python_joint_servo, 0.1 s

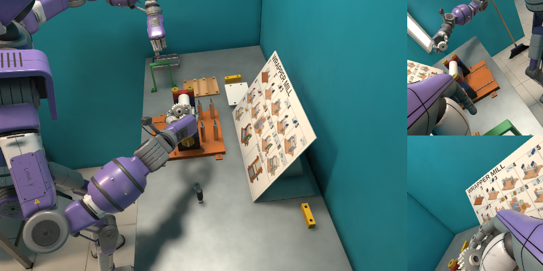R joints 6 45 8 122 90 -35 39, 440 -185 216, 18 95 -25, 98 -20 -5, 30, tips 14 23 124, 23 68 126, 4 68 125, -10 43 55. L joints 109 50 -95 74 128 -78 -87, 508 221 189, 0 0 -100, 25 97 0, 28, tips 15 -17 124, 15 -76 126, 6 -44 75, -10 -40 66. Torso joints 466. Base. Camera 226 -927 878, 25 66 -71, 90 -42 -7
right.servo_j([0.104, 0.777, 0.144, 2.121, 1.576, -0.615, 0.682])
right.gripper.move(0.030)
right.move_thumb(0.014, 0.023, 0.124)
right.move_index(0.023, 0.068, 0.126)
right.move_middle(0.004, 0.068, 0.125)
right.move_ring(-0.010, 0.043, 0.055)
left.servo_j([1.905, 0.866, -1.665, 1.295, 2.230, -1.359, -1.511])
left.gripper.move(0.028)
left.move_thumb(0.015, -0.017, 0.124)
left.move_index(0.015, -0.076, 0.126)
left.move_middle(0.006, -0.044, 0.075)
left.move_ring(-0.010, -0.040, 0.066)
torso.move(0.466)
base.move(0.000, 0.000, 0.000)

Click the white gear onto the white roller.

right.servo_j([0.019, 0.614, 0.228, 1.962, 1.823, -0.648, 0.411])
right.gripper.move(0.015)
right.move_thumb(0.019, 0.065, 0.105)
right.move_index(0.020, 0.045, 0.117)
right.move_middle(0.005, 0.046, 0.115)
right.move_ring(-0.011, 0.043, 0.056)
left.servo_j([1.904, 0.864, -1.665, 1.293, 2.230, -1.359, -1.512])
left.move_thumb(0.015, -0.017, 0.125)
left.move_index(0.015, -0.076, 0.125)
left.move_middle(0.007, -0.044, 0.074)
